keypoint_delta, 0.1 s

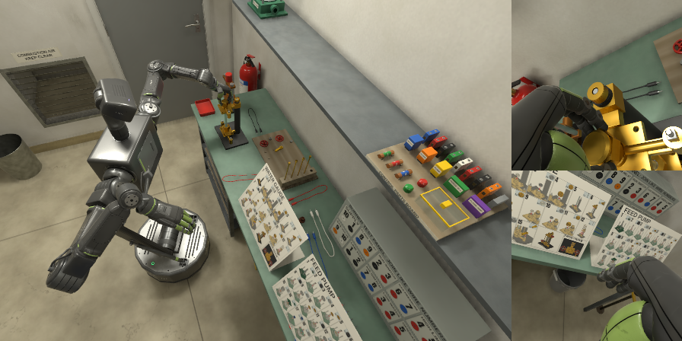R -251 908 436, -1 100 0, 100 1 -6, 96, tips 15 -12 123, 21 106 124, 4 106 125, -13 107 122, -28 104 102. L -137 1009 1251, -2 100 0, -76 -1 -65, 32, tips 15 -23 124, 24 -69 125, 7 -70 125, -10 -41 57, -21 -40 52. Base. Camera 2114, 3 80 60, 100 -4 0

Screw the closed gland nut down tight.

R500500500499500501499500501t500500500 L500501500504500522496499478t503467489i498518495m499516494r500499499l500499499 B500500500
